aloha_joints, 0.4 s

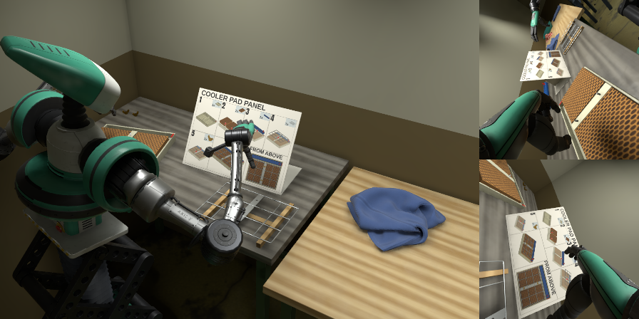R joints 31 64 -15 126 68 -54 -20, 513 -206 1031, 50 -1 -86, 51 82 28, 96, tips 15 -33 109, 21 127 110, 4 128 111, -12 128 107, -30 122 87. L joints -24 50 55 125 96 -83 -66, 365 402 1000, 39 10 -91, -40 91 -7, 31, tips 15 -15 124, 15 -78 126, 6 -43 74, -10 -40 66, -21 -39 60. Torso joints 251. Base. Camera -500 -1158 1923, 59 58 -56, 70 -72 -1
[-0.422, 0.874, 0.959, 2.187, 1.682, -1.441, -1.157, 0.32, 0.015, -0.015, 0.124, 0.015, -0.078, 0.126, 0.006, -0.043, 0.074, -0.010, -0.040, 0.066, -0.021, -0.039, 0.060, 0.538, 1.117, -0.266, 2.194, 1.187, -0.944, -0.357, 1.00, 0.015, -0.033, 0.109, 0.021, 0.127, 0.110, 0.004, 0.128, 0.111, -0.012, 0.128, 0.107, -0.030, 0.122, 0.087, 0.251, 0.000, 0.000, 0.000]

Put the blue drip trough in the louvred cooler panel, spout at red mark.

[-0.421, 0.876, 0.957, 2.185, 1.682, -1.441, -1.157, 0.35, 0.015, -0.013, 0.124, 0.016, -0.080, 0.126, 0.006, -0.043, 0.075, -0.010, -0.040, 0.066, -0.021, -0.039, 0.060, 0.541, 1.115, -0.268, 2.193, 1.186, -0.945, -0.358, 1.00, 0.015, -0.034, 0.108, 0.021, 0.128, 0.109, 0.004, 0.128, 0.111, -0.012, 0.128, 0.107, -0.030, 0.123, 0.086, 0.251, 0.007, 0.006, -0.189]
